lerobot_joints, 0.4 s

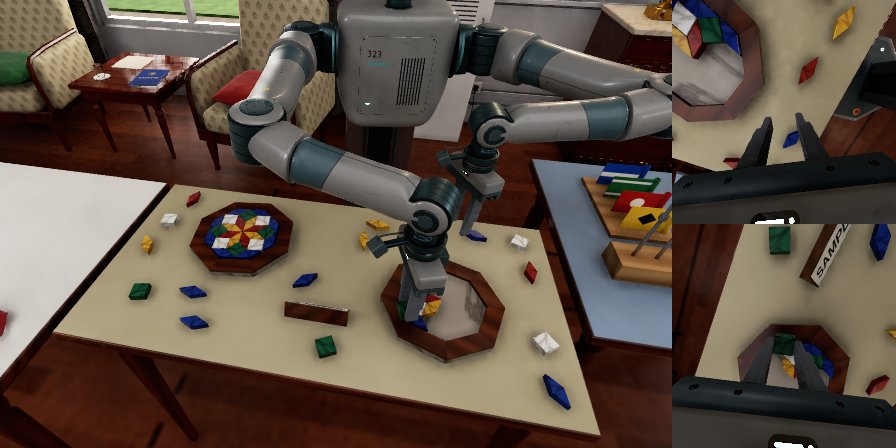R joints 89 11 -93 75 -89 87 -34, 678 -3 72, -1 0 -100, -99 -14 1, 34. L joints 94 39 -98 132 -92 84 23, 447 148 81, 0 0 -100, -93 -36 0, 40. Torso joints 644. Base. Camera 1112 -145 695, -73 0 -68, -1 100 1
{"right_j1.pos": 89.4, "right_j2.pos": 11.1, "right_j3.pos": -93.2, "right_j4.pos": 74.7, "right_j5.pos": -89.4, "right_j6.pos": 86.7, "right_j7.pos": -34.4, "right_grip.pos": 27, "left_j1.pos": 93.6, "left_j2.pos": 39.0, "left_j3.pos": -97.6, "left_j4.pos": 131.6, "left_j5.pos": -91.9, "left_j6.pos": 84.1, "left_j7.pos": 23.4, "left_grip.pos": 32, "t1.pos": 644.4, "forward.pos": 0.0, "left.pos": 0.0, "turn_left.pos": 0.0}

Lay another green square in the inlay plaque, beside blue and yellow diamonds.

{"right_j1.pos": 88.3, "right_j2.pos": 2.6, "right_j3.pos": -93.5, "right_j4.pos": 65.8, "right_j5.pos": -90.3, "right_j6.pos": 85.8, "right_j7.pos": -42.6, "right_grip.pos": 0, "left_j1.pos": 93.7, "left_j2.pos": 42.2, "left_j3.pos": -98.4, "left_j4.pos": 139.3, "left_j5.pos": -93.1, "left_j6.pos": 83.9, "left_j7.pos": 19.0, "left_grip.pos": 32, "t1.pos": 646.4, "forward.pos": -0.1, "left.pos": 0.1, "turn_left.pos": 0.0}
